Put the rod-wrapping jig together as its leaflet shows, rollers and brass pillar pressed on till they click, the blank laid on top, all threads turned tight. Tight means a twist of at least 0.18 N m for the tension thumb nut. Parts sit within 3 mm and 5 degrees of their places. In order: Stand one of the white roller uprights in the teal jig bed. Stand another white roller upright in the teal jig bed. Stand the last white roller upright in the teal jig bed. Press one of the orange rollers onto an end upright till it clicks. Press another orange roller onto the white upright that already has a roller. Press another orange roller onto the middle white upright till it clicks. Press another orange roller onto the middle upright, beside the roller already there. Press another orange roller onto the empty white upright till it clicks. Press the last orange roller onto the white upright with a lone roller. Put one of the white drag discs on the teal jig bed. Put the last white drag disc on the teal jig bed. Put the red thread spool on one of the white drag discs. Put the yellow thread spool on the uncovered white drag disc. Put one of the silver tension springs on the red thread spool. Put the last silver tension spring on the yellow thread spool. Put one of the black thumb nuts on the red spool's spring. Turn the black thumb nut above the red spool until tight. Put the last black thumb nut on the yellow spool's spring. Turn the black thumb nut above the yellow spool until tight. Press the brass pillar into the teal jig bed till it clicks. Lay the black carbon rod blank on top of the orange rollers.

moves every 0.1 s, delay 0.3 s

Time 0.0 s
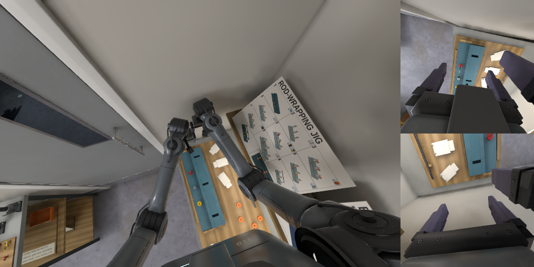C569 R500687329500600500405500468094e549646254 L477689307500600500595500532094e457646219

hold
L498507498502501499500
L494518494506503498500
L490530487510506497500
L486539482514508496500
L485541476517510496500
L484538470519511497500
L485531464521512498500
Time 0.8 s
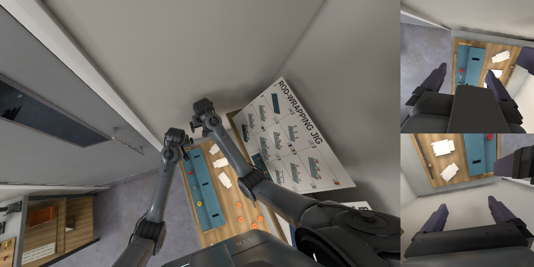C569 R500687329500600500405500468094e549646254 L473699303504599511597493525094e456649211

L486523459522513499500
L489512455522513500500
L493502453522514500500
L498492452522514500500
L502483451522514499500
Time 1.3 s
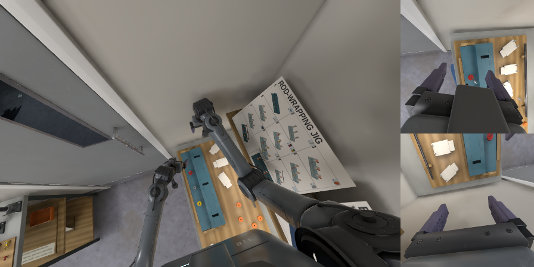C569 R500687329500600500405500468094e549646254 L465716284514588545599485498094e451652175

L506476453521514499500
L508470455520513499500
L511467458518512498500
L512465460517511497500
L510469468514509497500
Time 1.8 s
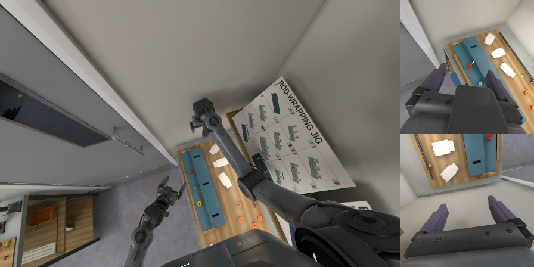C569 R500687329500600500405500468094e549646254 L466710259528567569595492469094e437637140

L508476477510506498500
L505486488506504498500
L502495495
L500499500501500500500
hold
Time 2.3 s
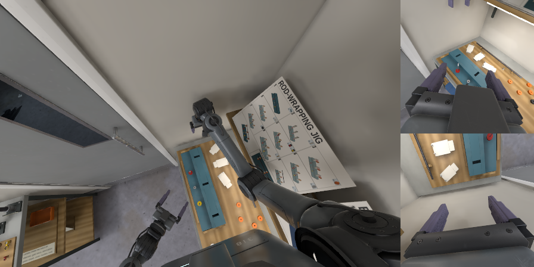C569 R500687329500600500405500468094e549646254 L472692239545544578587500450094e428620123

L500501500
L499501500 B500504496
B499513487
B498525475
B497537464
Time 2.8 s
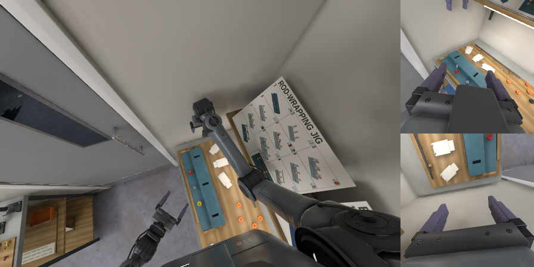C569 R500687329500600500405500468094e549646254 L472691238546542578586500449094e427619123

B497548454
B498555447
B498560442
B498562439
B497561439
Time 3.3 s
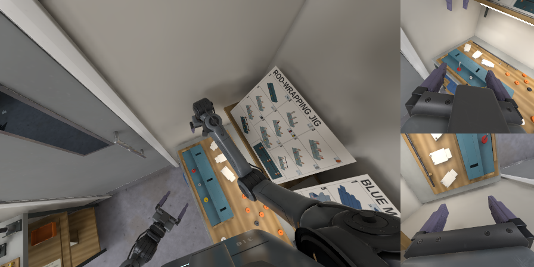C569 R502685323500600500404500470094e551643249 L472689233547542577585500448094e428616118

B497557444
B498551450
B498543457
B498533467
B499521479
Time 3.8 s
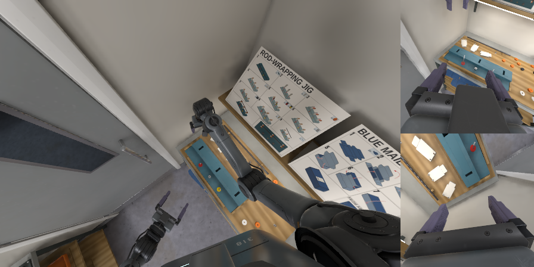C569 R501689333500600500404500471094e550647259 L471693243548542577585500447094e427620129

B500509491
hold
hold
hold
hold
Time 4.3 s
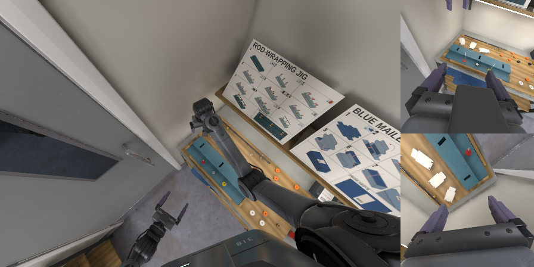C570 R501687328500600500405500469094e549645252 L472690238547542578586500448094e425618123

hold
hold
R500504500e500504500 L500504500e500504500
R500512500e500512500 L500511500e500512500
R500519500e500519500 L500519500e500519500
R500524500e500521500 L500524500e500523501
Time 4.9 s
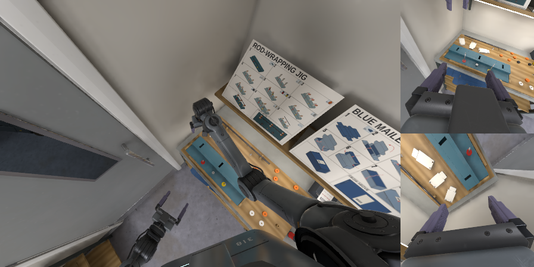C569 R503686332500600500405500470094e551645257 L474690243547542578586500448094e426617128

R500525500e500521499 L500526500e501523502
R500523500e500520499 L500523500e501521501
R500520500e500520500 L500519500e500520500
R500519500e500520500 L500519500e500520500
R500517500e500520500 L500518500e499519499
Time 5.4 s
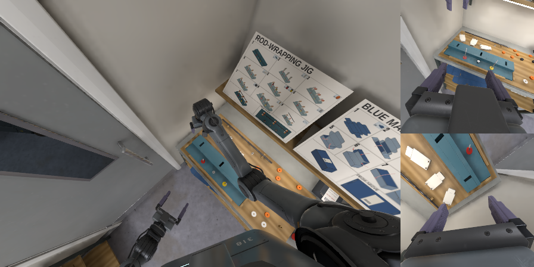C569 R502687329500600500405500469094e551646254 L474691239546542578586500449094e428619124

R500511500e500517501 L500511500e499515498
hold
hold
hold
hold
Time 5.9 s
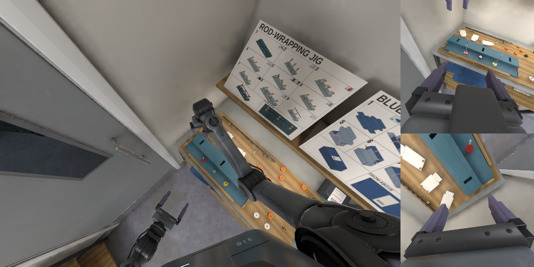C568 R505686331500600500405500469094e554645256 L477690241546542578586500449094e431618126

hold
R501501501
R503507506501503500500
R508517516503509500500
R515528526504515500500
R522537534506520500500
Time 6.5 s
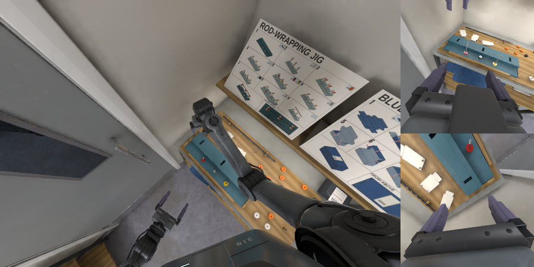C568 R505685332500600500405500469094e554644256 L477689241546542578586500449094e431617126

R529543537508523500500
R535543537509524500500e511495515
R537539533509522500500e512495515
R535532528508519500500e510496512
R527523519506515500500
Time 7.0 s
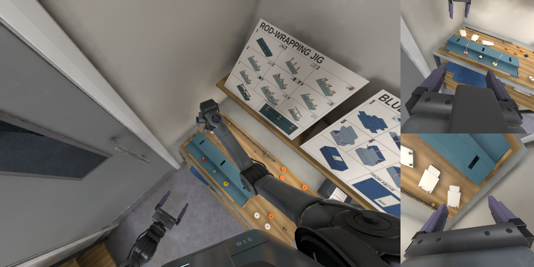C568 R513700344501600507400502494094e556642262 L477689241546542578586500449094e431617126

R517513511504509500500
hold
hold
hold
hold
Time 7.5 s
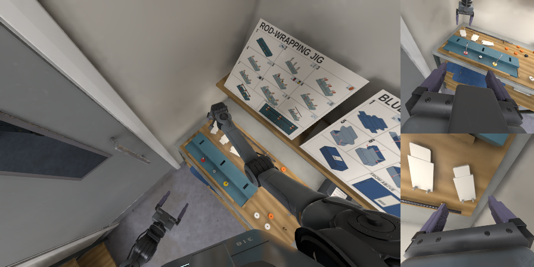C568 R531717360506598519405500530094e560640268 L477689241546542578586500449094e431617126

R500510500500500500478
R500521500
R499525500500499500500
R499525501
R499521500
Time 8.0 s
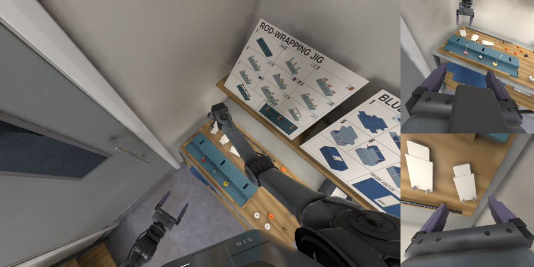C568 R531719360506598520405500530094e560639269 L477689241546542578586500449094e431617126

R500515500
R500512500
R500510500500500500470
R500505500
hold
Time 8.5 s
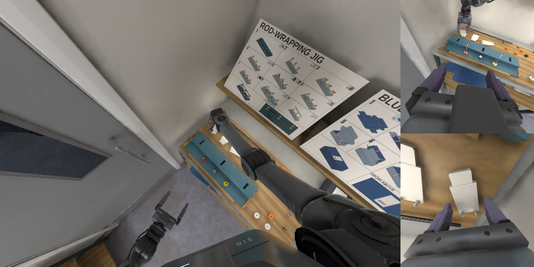C568 R531731360506598520404500529072e556635274 L477689241546542578586500449094e431617126

hold
R500499500
R500490500
R500480498500498500500
R498477488499491500500
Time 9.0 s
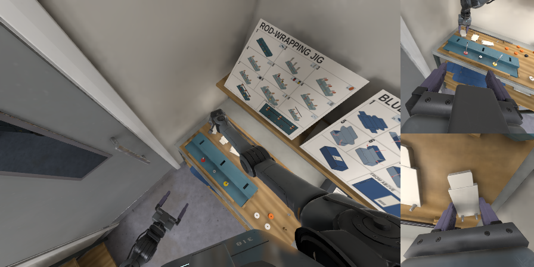C568 R531734360506598520404500529053e555634276 L477689241546542578586500449094e431617126

R496477476499484500500
R492481460499478500500
R489486448499475500500
R488491442499474500500
R488494442499474501500
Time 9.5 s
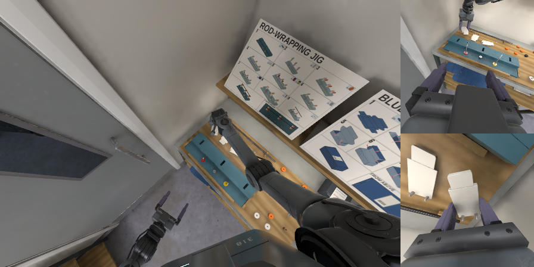C568 R529723352503598520401500513053e562642265 L477689241546542578586500449094e431617126

R488498443500474501500
R488502446501474500500
R491505459501477500500e518501477
R494507474500482501500e512500487
R497505489500490501500e504500494
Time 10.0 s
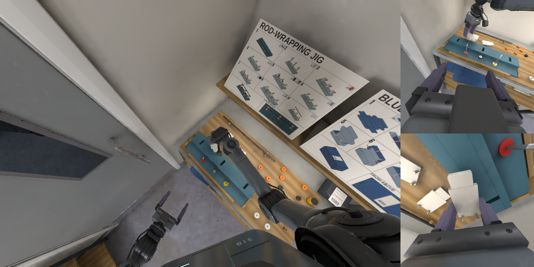C568 R524719324494598519405500468053e574650238 L477689241546542578586500449094e431617126

hold
hold
R500500500
hold
hold
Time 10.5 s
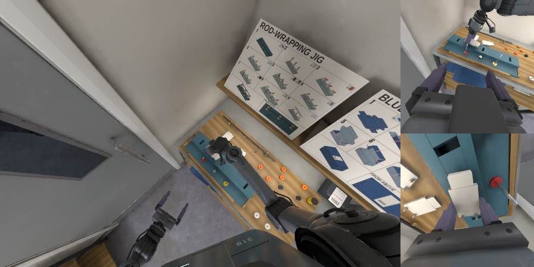C568 R521722311488598517417500444053e580650230 L477689241546542578586500449094e431617126

R500505501
R500510501
R499510501
R500507500
R500503500
hold
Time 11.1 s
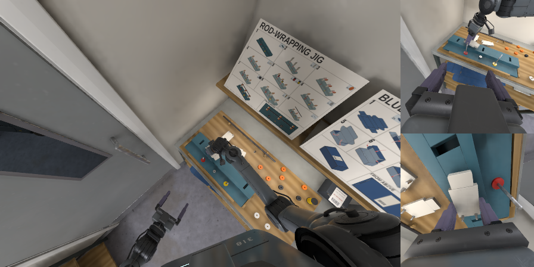C568 R521724311488598517417500444053e580650231 L477689241546542578586500449094e431617126

hold
R500501500500500500517
hold
hold
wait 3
R500494500498500499500
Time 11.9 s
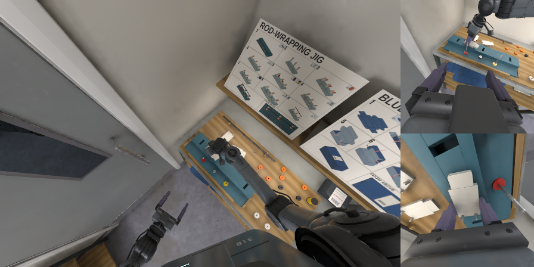C568 R521726311489598517417500445055e580650232 L477689241546542578586500449094e431617126

R499483501494500496500
R498478503490500493500
R497482505487500492503
R497489505487500491500
R497495504488500492500
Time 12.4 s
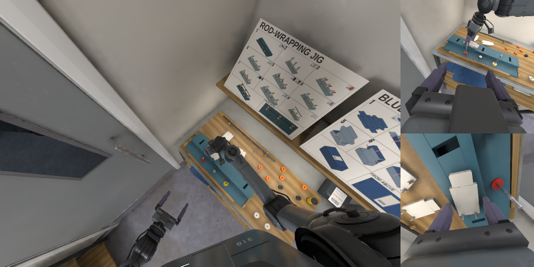C569 R518726311491599513416500445070e574654232 L474693241547542578586500448094e427620126

R498500504489500493500
R497504504489500493500
R497509504489500492500
R497515503489500492500
R499514502492500494500
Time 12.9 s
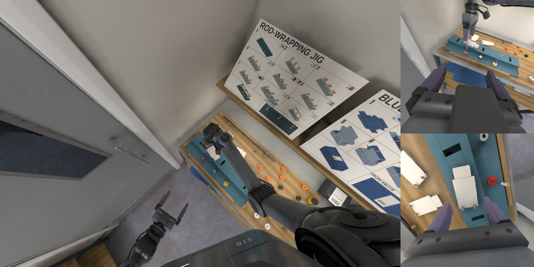C568 R519717314506599490417500444073e563649244 L477689241546542578586500449094e431617126

R500507501
R500502500499500500500
hold
hold
R500501500
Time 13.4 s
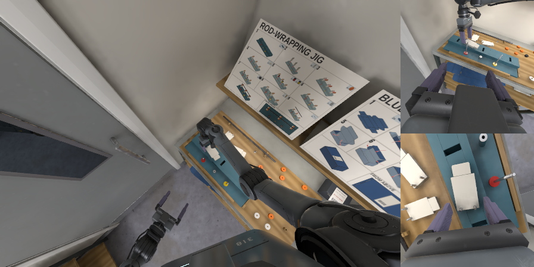C568 R518723315517595475417500444073e555644257 L477689241546542578586500449094e431617126

R500502500
R500504500
R500505501500501500469
R501504500
hold
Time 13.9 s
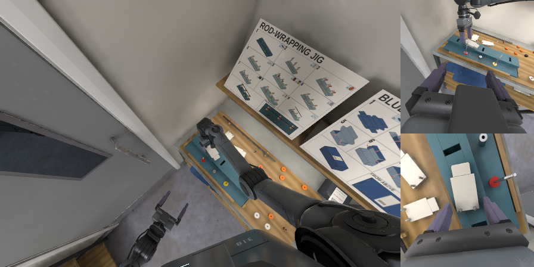C568 R518724315517595474417500444073e555644257 L477689241546542578586500449094e431617126

hold
hold
hold
R500498500
R500489500
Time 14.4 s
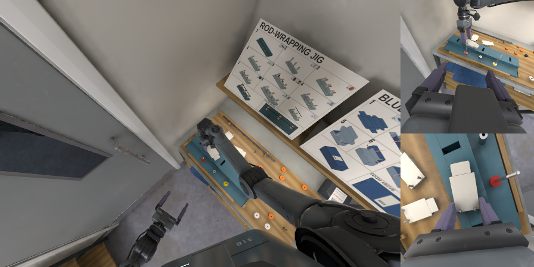C568 R518725315517595474416500445053e555643258 L477689241546542578586500449094e431617126

R499480500502499502500
R496474502508498508500
R495471503514498513500
R494474505518498516500
R492478507519498517500
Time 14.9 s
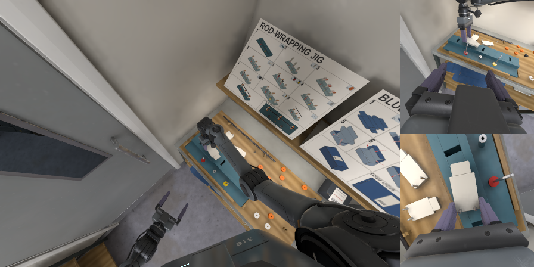C568 R518722315516595475417500445053e556645255 L477689241546542578586500449094e431617126

R490481508520497518500
R489484509520497518500
R489486509520497517500
R489487509521498516500
R490489509521498516500
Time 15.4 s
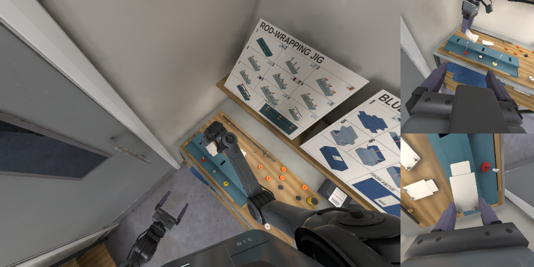C568 R514707319486599509421494440053e563650235 L477689241546542578586500449094e431617126

R490491508521498517500
R489493508521498516500
R490494508521498515500
R493496507518499513500
R495499504515500510500
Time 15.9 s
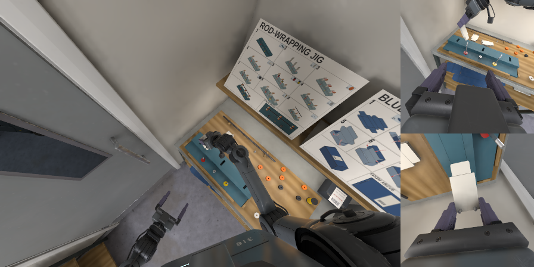C568 R509700323458582540425494434053e574650221 L477689241546542578586500449094e431617126

R497501502512500508500
R498502501509500506500
R500502501505500504500
R499501501
hold
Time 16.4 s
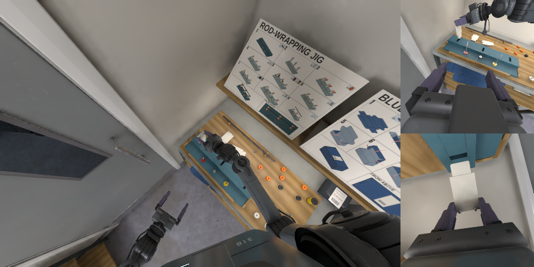C568 R504698326440549563428499431053e578649215 L477689241546542578586500449094e431617126

hold
hold
R501507499
R502513498
R502513498
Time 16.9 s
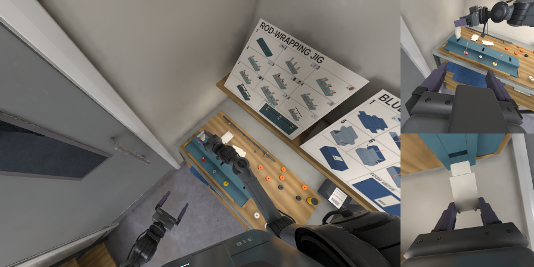C568 R504699326438544565428500431053e578649214 L477689241546542578586500449094e431617126

R500510500
R498506502
R497503503
R497503503
R498501503501500500500
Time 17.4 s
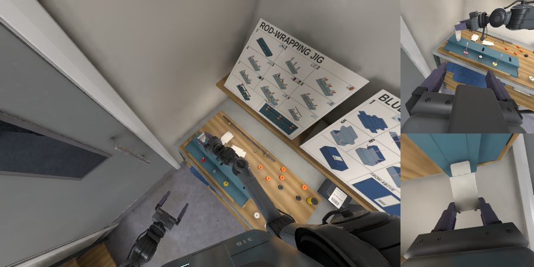C568 R504704326438544565428500431053e578649216 L477689241546542578586500449094e431617126

R500500500503500503500
R503501497506500505500
R504502495507500506500
R505501495506500505500
R504500497503500503500
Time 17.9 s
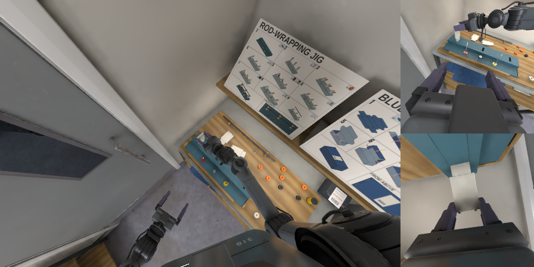C569 R501709326438543566427500431053e573653216 L474693241547542578586500448094e427620126

hold
hold
hold
hold
R501505499500500500500
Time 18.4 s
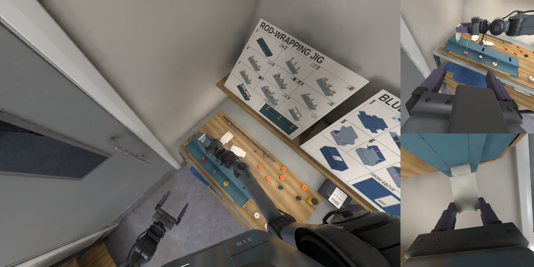C568 R505706325434532568428500431053e579649216 L477689241546542578586500449094e431617126

R501509499
R501511498500500500500
R502509498500500500500
R502506499500500500500
hold
hold
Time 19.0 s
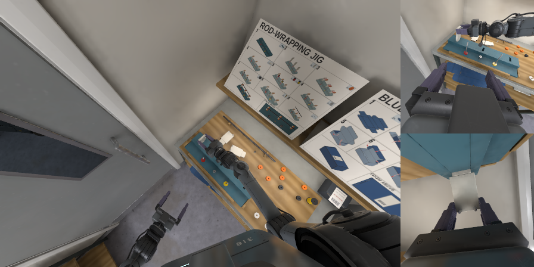C568 R506709325434531568428500431053e578649217 L477689241546542578586500449094e431617126

R501502499500500499515
hold
hold
hold
hold
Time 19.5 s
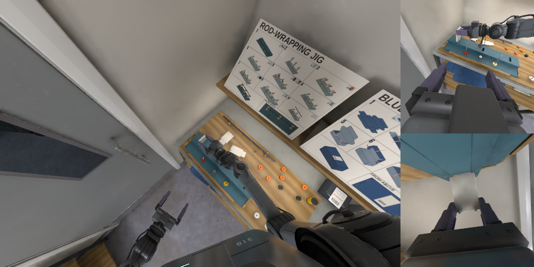C568 R506710324434530569428500430053e579649217 L477689241546542578586500449094e431617126

hold
R501499499
R505495494
R511490489
R514483485
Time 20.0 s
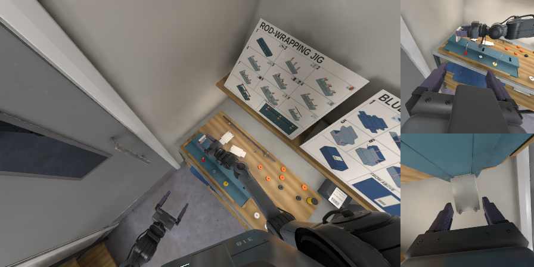C568 R506710324434531568428500430068e579649217 L477689241546542578586500449094e431617126

R514478485500500500504
R511478489500499496500
R509481494501499490500
R508487498502498486500
R508493500502496483500
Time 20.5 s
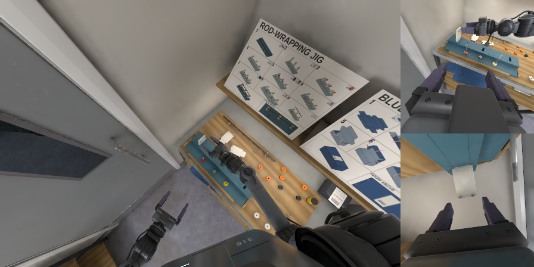C568 R512702318434532568428501430068e584647208 L477689241546542578586500449094e431617126

R511497502502494479500
R515500503502493476500
R518503503501492474500
R519506503501490473500
R520508505500489474500e514500518
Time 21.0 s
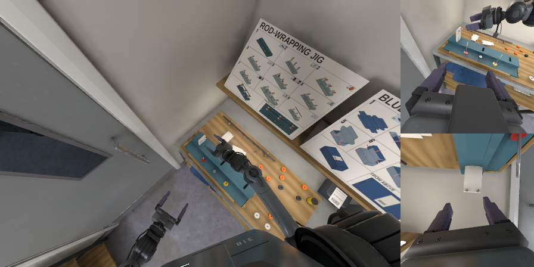C568 R518697317443550565438526426072e591645205 L477689241546542578586500449094e431617126

R520510505499488475500e512500522
R521512506498487475500
R522514507497486475500
R521515507496485476500
R521516507494484476500
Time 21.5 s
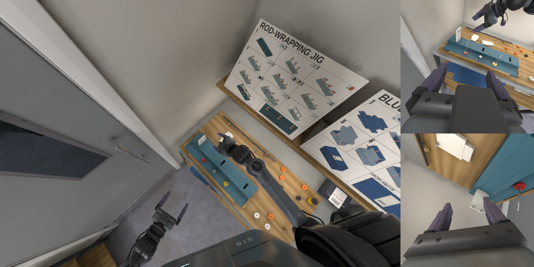C568 R529701319461574555475549417072e599644214 L477689241546542578586500449094e431617126

R521517509493484477500 L500500500
R521519511492483478500
R520521512491482480500
R519522514490482481500
R517524517489482481500
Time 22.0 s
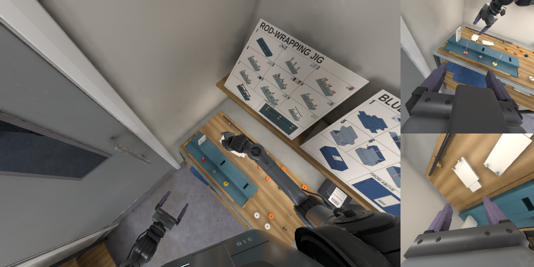C568 R540709323483590541519544412072e604644232 L477689241546542578586500449094e431617126

R515525520489482482500
R511524521489484486500
R506520519491488490500
R502511510495494495500
R501503502
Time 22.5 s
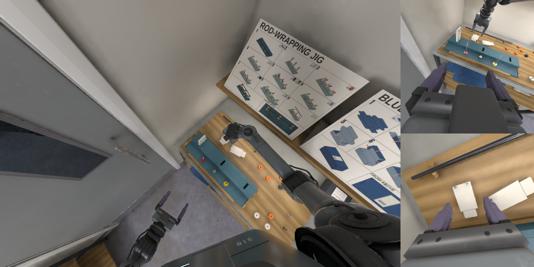C568 R550722332508597521560513421072e596642254 L477689241546542578586500449094e431617126

R501501499
hold
R499501501
R500507500
R500513500
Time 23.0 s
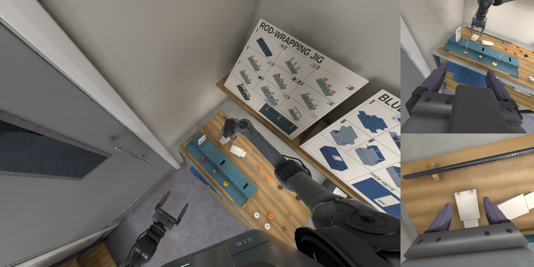C569 R549732337515598514569500427072e587644264 L474693241547542578586500448094e427620126

R500514500501500499500
R499512500501499499470
R500507500500499500500
R500502500
hold
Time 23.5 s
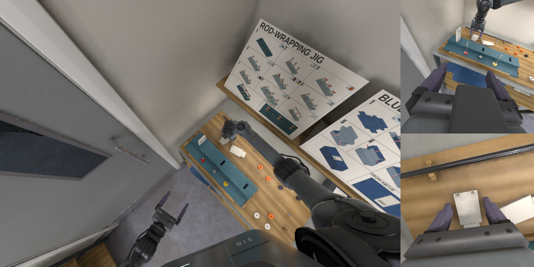C568 R551733338515598515569500428072e589640266 L477689241546542578586500449094e431617126

hold
hold
hold
hold
R500498500
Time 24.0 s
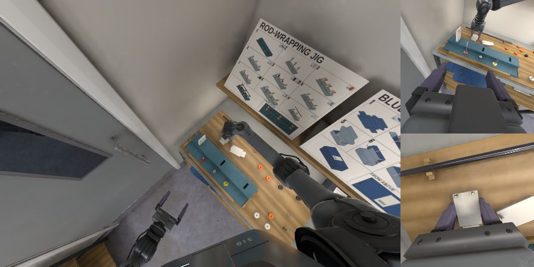C568 R551734338515598515570500428053e589639266 L477689241546542578586500449094e431617126

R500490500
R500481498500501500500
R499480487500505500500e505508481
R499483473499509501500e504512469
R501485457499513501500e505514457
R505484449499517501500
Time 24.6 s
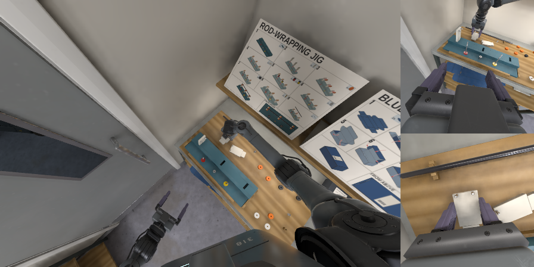C568 R551728337515598515568501427053e590640265 L477689241546542578586500449094e431617126

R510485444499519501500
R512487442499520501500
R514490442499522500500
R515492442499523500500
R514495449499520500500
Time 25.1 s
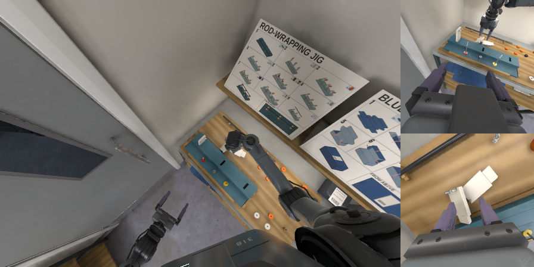C568 R554719311516598509544501410054e593647240 L477689241546542578586500449094e431617126

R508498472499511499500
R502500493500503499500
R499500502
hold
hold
